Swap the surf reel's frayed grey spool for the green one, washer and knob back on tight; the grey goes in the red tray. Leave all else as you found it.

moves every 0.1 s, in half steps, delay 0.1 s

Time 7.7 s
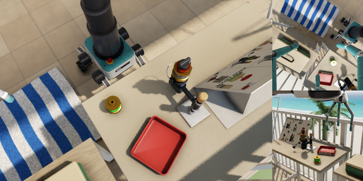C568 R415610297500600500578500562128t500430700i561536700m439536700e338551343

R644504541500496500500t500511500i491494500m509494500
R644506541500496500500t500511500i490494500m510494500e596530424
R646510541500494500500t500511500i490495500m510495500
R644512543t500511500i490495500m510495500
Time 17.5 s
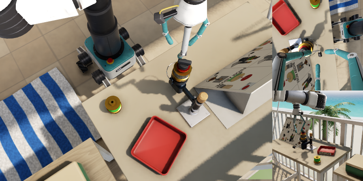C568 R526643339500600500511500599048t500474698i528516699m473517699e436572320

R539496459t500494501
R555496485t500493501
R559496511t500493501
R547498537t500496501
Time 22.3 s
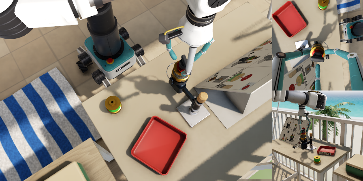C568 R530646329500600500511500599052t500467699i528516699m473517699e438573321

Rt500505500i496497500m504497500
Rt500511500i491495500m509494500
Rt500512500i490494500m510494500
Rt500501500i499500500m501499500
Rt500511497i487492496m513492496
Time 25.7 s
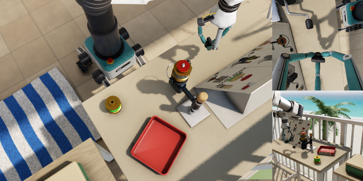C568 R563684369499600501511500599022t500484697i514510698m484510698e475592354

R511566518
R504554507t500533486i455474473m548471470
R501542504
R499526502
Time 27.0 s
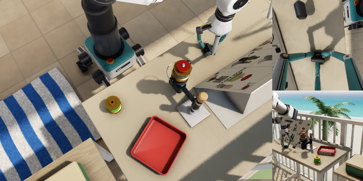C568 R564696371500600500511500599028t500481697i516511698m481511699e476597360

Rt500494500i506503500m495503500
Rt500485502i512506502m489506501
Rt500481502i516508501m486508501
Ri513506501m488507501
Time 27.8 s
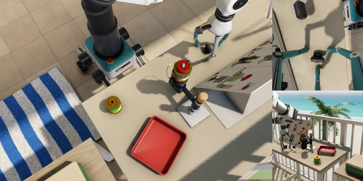C568 R564696371500600500511500599071t500459700i535520699m462522699e476597360

R499460502m501499500
R499444502m503499500
R498434499m503499500
R492424493500504500500
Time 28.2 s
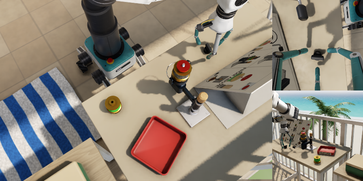C568 R564690371500600500511500599070t500459700i535520699m463521699e476594357

R486412483500508500500
R474396469500512500500
R463386458500514500500
R455376447499516502500e455442426
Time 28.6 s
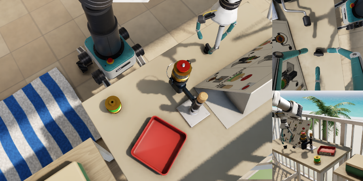C568 R562676368501600500516500599070t500459700i535520699m464521699e471588347

R450372443499518502500
R447374438499518502500
R443378437501518502500
R438386429501518502500
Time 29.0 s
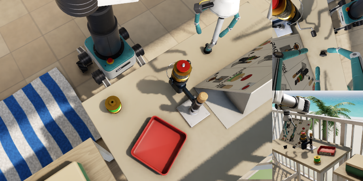C568 R554656358501600499525500597070t500459700i535520699m464521699e463579336

R432396421501518502500
R422418410499518502500
R416442402500518500500
R415476400500516500500e410486452
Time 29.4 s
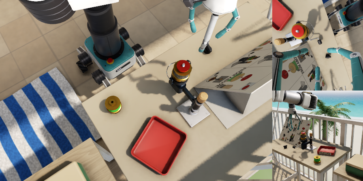C568 R543641345500600500535500594070t500459700i535520699m464521699e450573326

R420504405499516502500e415496462
R441532430499512502500e438508477
R464554460499510502500
R484564485
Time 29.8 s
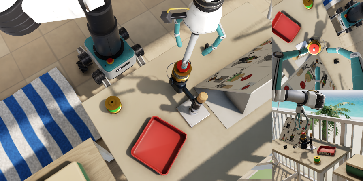C568 R531642330500600500542500591070t500459700i535520699m464521699e439573321

R495566496
R500560500
R501552502
R501534504
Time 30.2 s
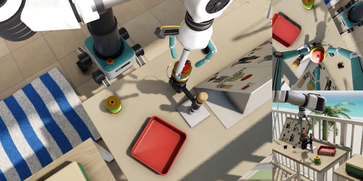C568 R530652328500600500544500590070t500459700i535520699m464521699e438578322

R501518504
hold
hold
R499498502
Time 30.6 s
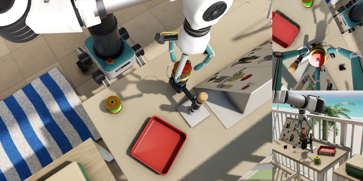C568 R530656329500600500544500590070t500459700i535520699m464521699e438579323

hold
Rt500506500i495497500m505497500
Rt500511500i490495500m510494500
Rt500512500i490494500m510494500
Rt500504499i495497499m504497499
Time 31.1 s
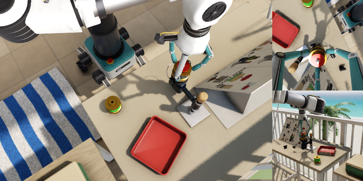C568 R530656329500600500544500590050t500469700i527516699m473516699e438579323

Rt500517495i480488494m520489494
Rt500531489i462478484m537478484
Rt500541484i451472475m549472476
Rt500539485
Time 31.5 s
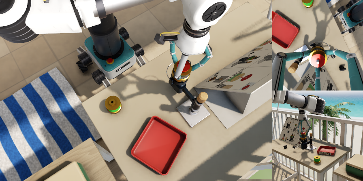C568 R530656328500600500544500590043t500473698i525514699m475515698e438579323

R501488504m547471476
R501474504t500537486
R501456504
R501438504
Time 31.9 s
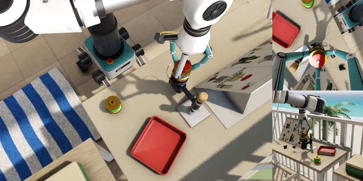C568 R530653328500600500544500590043t500474697i524515699m476515698e438578322

R501428504
R501420504
R501420502
R500420500
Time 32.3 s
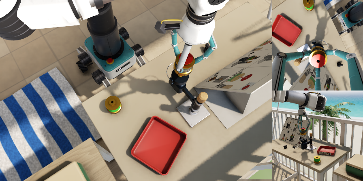C568 R530642329500600500544500590043t500474697i524515699m475515698e438573321

R494428479e493462489
R483444451e481462486
R472474419
R464510397
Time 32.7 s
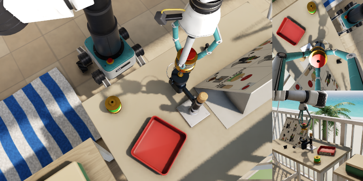C568 R528633322500600500544500590043t500474697i524515699m475515698e436567319

R462544391
R463572393
R466588398
R466596402
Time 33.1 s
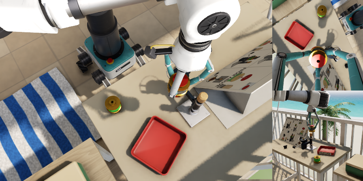C568 R522642305500600500544500590043t500474697i524515699m475515698e431571318

R467602407
R469604409
R469602414
R470598418t500536487i451471475m548471476
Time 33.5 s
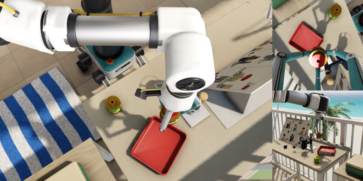C568 R517659289499600501544500590043t500474697i524515699m475515698e431577320

R474590426e523528515
R476582434
R484570449
R489560467
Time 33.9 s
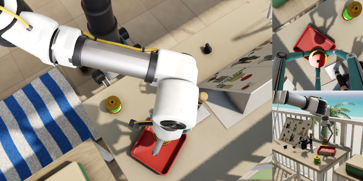C568 R513673277500600500544500590043t500474697i524515699m476515698e435582322

R494546486
hold
R498510499
hold
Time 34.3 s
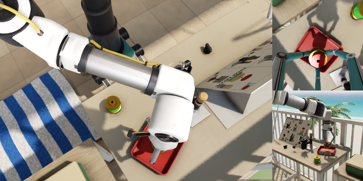C568 R513679275500600500544500590043t500474697i524515699m476515698e437584324

R499498504
hold
R499498504i450472474m547470475
R499510504
R501524504
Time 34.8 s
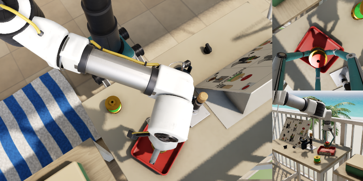C568 R512680275500600500544500590043t500474697i524515699m475515698e437585324

R501534504
R501538504
R499532502
R499524504
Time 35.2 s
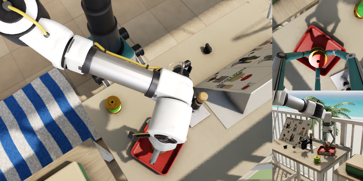C568 R513686275500600500544500590043t500474697i524515698m475515698e440587326

R499514504
hold
hold
Rt500536488i451471474m549471475
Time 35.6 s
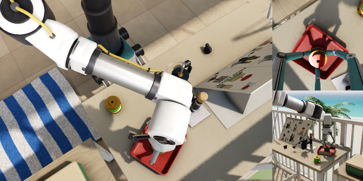C568 R513689275500600500544500590043t500474697i524515698m475515698e440589327

hold
hold
R499498504t500519495i473485490m526485491
Rt500500499i499500500m500500501
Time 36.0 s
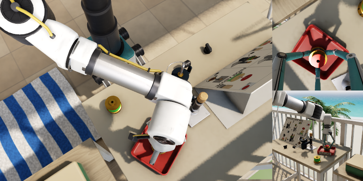C568 R513689275500600500544500590043t500473698i524515698m475515698e440589327

Rt500499500i500501500m499500500
Rt500499500i501501500m499500500
Rt500499500i501501500m499500499
Rt500498500i502501500m499501500
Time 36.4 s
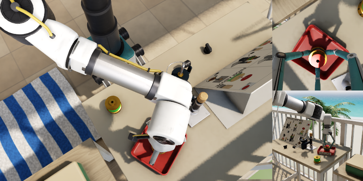C568 R512689275500600500544500590049t500470698i526517699m472516699e440589327

Rt500491500i508504500m492504500
Rt500490501i508504500
hold
Rt500497501i503501500
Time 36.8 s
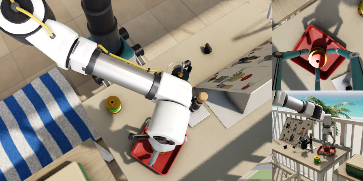C568 R512689275500600500544500590067t500460699i534521699m465520699e440589327

R501488502i502500501m499501501
R501474502
R499454502
R499440504
R493430508e471468477
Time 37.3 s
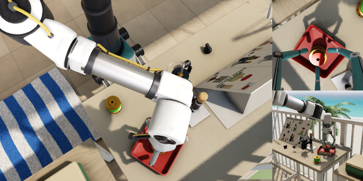C568 R513685275500600500544500590070t500459699i536521700m464521700e438587325

R487426515e460466474
R468436532
R442456556
R417476576
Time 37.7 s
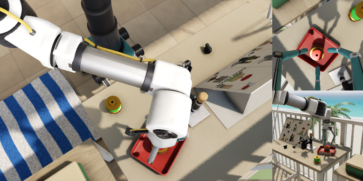C568 R510675278500600499544501590070t500459699i536521700m464521700e428582320

R402488590
R396494597
R393496600e369496499
R396496598e375492505
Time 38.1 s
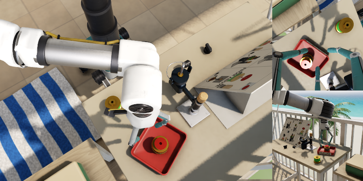C568 R495673291500600499544501590070t500459699i536521700m464521700e405583318

R396498596e385490510
R407504589
R418514578
R439526559
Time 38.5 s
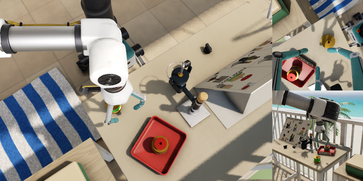C568 R478673305500600499544501590070t500459699i536521700m464521700e388582320

R459538540
R479538523502500501500
hold
hold
